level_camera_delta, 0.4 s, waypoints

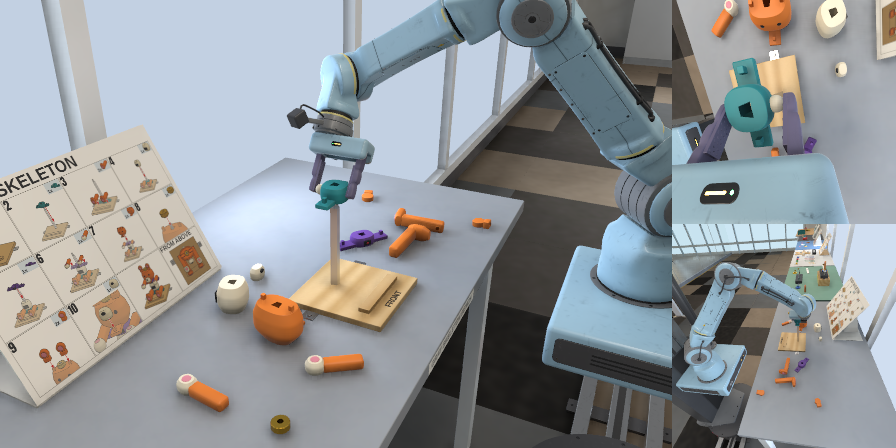R -31 404 971, -26 81 -52, -89 2 46, 57. Camera 599, 0 44 90, 100 0 0

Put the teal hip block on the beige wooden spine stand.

R500608500500500500491
